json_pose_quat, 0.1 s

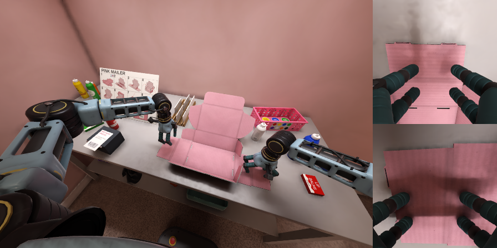R 472 -210 6, 0 0 -100, 1 100 0, 60, tips 19 -38 120, 19 38 120, -19 38 120, -19 -38 120. L 493 231 60, 1 -5 -100, 100 0 1, 42, tips 19 29 131, 19 -29 131, -19 -30 131, -19 29 131. Base. Head 17 45. Camera 127 26 573, 68 21 -70, 29 -96 0
{"right": {"position": [0.472, -0.210, 0.006], "rotation": [0.002, 0.005, 1.000, 0.000], "gripper": 0.060, "thumb": [0.019, -0.038, 0.120], "index": [0.019, 0.038, 0.120], "middle": [-0.019, 0.038, 0.120], "ring": [-0.019, -0.038, 0.120]}, "left": {"position": [0.493, 0.231, 0.060], "rotation": [0.021, 0.707, 0.707, -0.016], "gripper": 0.042, "thumb": [0.019, 0.029, 0.131], "index": [0.019, -0.029, 0.131], "middle": [-0.019, -0.030, 0.131], "ring": [-0.019, 0.029, 0.131]}, "base": [0.000, 0.000, 0.000], "head": [0.298, 0.782]}

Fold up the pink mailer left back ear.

{"right": {"position": [0.472, -0.210, -0.007], "rotation": [0.000, 0.005, 1.000, -0.001], "thumb": [0.019, -0.038, 0.121]}, "left": {"position": [0.524, 0.225, 0.070], "rotation": [0.043, 0.709, 0.703, -0.041], "gripper": 0.035, "thumb": [0.019, 0.024, 0.131], "index": [0.019, -0.024, 0.130], "middle": [-0.019, -0.024, 0.130], "ring": [-0.019, 0.024, 0.131]}, "head": [0.296, 0.782]}
